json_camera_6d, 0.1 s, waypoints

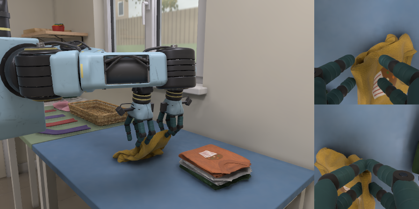R 45 104 941, -10 94 31, 62 31 -72, 0, tips 18 -5 131, 19 5 132, -19 9 130, -19 -10 130. L -64 117 855, -10 95 30, -62 -30 73, 31, tips 19 24 131, 19 -24 131, -19 -24 131, -19 24 131. Base. Camera 392, 1 -98 -21
{"right": {"position": [0.045, 0.104, 0.941], "rotation": [0.777, -0.120, 0.618, 0.621, 0.306, -0.721], "gripper": 0.000, "thumb": [0.018, -0.005, 0.131], "index": [0.019, 0.005, 0.132], "middle": [-0.019, 0.009, 0.130], "ring": [-0.019, -0.010, 0.130]}, "left": {"position": [-0.064, 0.117, 0.855], "rotation": [-0.779, 0.119, -0.616, -0.620, -0.297, 0.726], "gripper": 0.031, "thumb": [0.019, 0.024, 0.131], "index": [0.019, -0.024, 0.131], "middle": [-0.019, -0.024, 0.131], "ring": [-0.019, 0.024, 0.131]}, "base": [0.000, 0.000, 0.000]}

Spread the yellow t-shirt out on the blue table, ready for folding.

{"right": {"position": [0.044, 0.104, 0.942], "rotation": [0.776, -0.120, 0.619, 0.622, 0.306, -0.721], "gripper": 0.000, "thumb": [0.018, 0.018, 0.117], "index": [0.019, -0.030, 0.107], "middle": [-0.019, -0.020, 0.111], "ring": [-0.019, 0.020, 0.111]}, "left": {"position": [-0.068, 0.104, 0.858], "rotation": [-0.795, 0.114, -0.596, -0.602, -0.267, 0.752], "gripper": 0.031, "thumb": [0.019, 0.024, 0.131], "index": [0.019, -0.024, 0.131], "middle": [-0.019, -0.024, 0.131], "ring": [-0.019, 0.024, 0.131]}, "base": [0.000, 0.000, 0.001]}
